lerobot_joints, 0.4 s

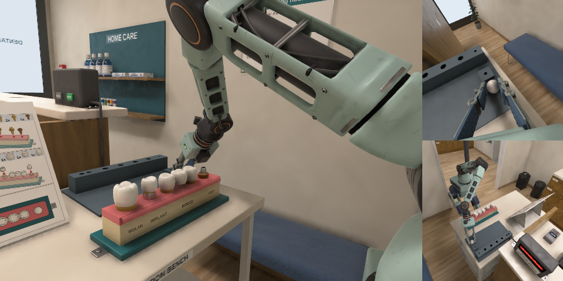R joints 1 56 -50 96 113 34 87, 642 -385 38, 64 -31 -70, -43 -90 1, 30. Torso joints 347. Camera 130 314 315, 49 -85 -20, -86 -50 4
{"j1.pos": 0.5, "j2.pos": 55.9, "j3.pos": -49.5, "j4.pos": 96.0, "j5.pos": 113.4, "j6.pos": 34.4, "j7.pos": 87.4, "grip.pos": 21, "t1.pos": 347.1}

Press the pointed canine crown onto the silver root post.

{"j1.pos": -0.4, "j2.pos": 52.5, "j3.pos": -50.4, "j4.pos": 98.6, "j5.pos": 111.0, "j6.pos": 35.1, "j7.pos": 87.1, "grip.pos": 0, "t1.pos": 347.2}
